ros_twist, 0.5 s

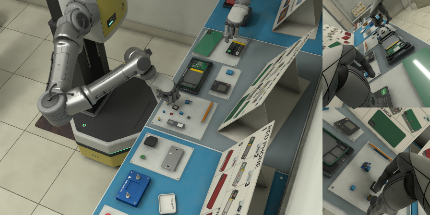R 522 -292 29, -1 -1 -100, 100 0 -1, 2, tips 17 37 122, 19 65 124, 7 47 80, -11 43 71. L 642 96 62, 0 -21 -98, 0 98 -21, 28, tips 15 -20 122, 17 -82 124, 7 -47 81, -11 -43 72. Camera 1024 -1226 1292, -31 55 -78, 91 42 -7

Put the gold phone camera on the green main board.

right_twist: {linear: {x: 0.000, y: -0.004, z: -0.011}, angular: {x: 0.00, y: 0.00, z: 0.00}}
right_gripper: {position: 0.002}
right_thumb: {thumb_x: 0.000, thumb_y: 0.000, thumb_z: 0.000}
right_index: {index_x: 0.000, index_y: 0.000, index_z: 0.000}
right_middle: {middle_x: 0.000, middle_y: 0.000, middle_z: 0.000}
right_ring: {ring_x: 0.000, ring_y: 0.000, ring_z: 0.000}
left_twist: {linear: {x: 0.000, y: 0.000, z: 0.000}, angular: {x: 0.00, y: 0.00, z: 0.00}}
left_gripper: {position: 0.028}
left_thumb: {thumb_x: 0.000, thumb_y: 0.000, thumb_z: 0.000}
left_index: {index_x: 0.000, index_y: 0.000, index_z: 0.000}
left_middle: {middle_x: 0.000, middle_y: 0.000, middle_z: 0.000}
left_ring: {ring_x: 0.000, ring_y: 0.000, ring_z: 0.000}
